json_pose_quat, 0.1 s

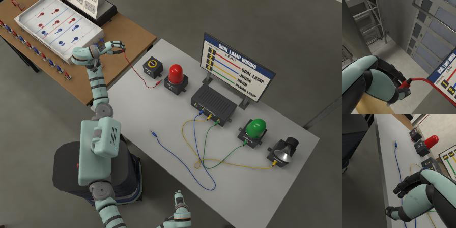R 519 -297 142, 4 1 -100, 0 100 1, 28, tips 13 19 104, 18 60 105, 4 60 106. L 318 400 526, 78 20 -59, -58 -15 -80, 9, tips 14 -29 104, 18 -51 105, 3 -49 105. Base. Camera 503 -423 1526, 2 41 -91, 99 -10 -3
{"right": {"position": [0.519, -0.297, 0.142], "rotation": [0.022, -0.002, 1.000, 0.004], "gripper": 0.028, "thumb": [0.013, 0.019, 0.104], "index": [0.018, 0.060, 0.105], "middle": [0.004, 0.060, 0.106]}, "left": {"position": [0.318, 0.400, 0.526], "rotation": [0.356, -0.705, 0.548, -0.277], "gripper": 0.009, "thumb": [0.014, -0.029, 0.104], "index": [0.018, -0.051, 0.105], "middle": [0.003, -0.049, 0.105]}, "base": [0.000, 0.000, 0.000]}

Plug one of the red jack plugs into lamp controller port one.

{"right": {"index": [0.018, 0.059, 0.105], "middle": [0.004, 0.060, 0.105]}, "left": {"position": [0.316, 0.399, 0.527], "rotation": [0.357, -0.701, 0.549, -0.281], "gripper": 0.000, "thumb": [0.014, -0.040, 0.100], "index": [0.017, -0.046, 0.104], "middle": [0.004, -0.044, 0.102]}}
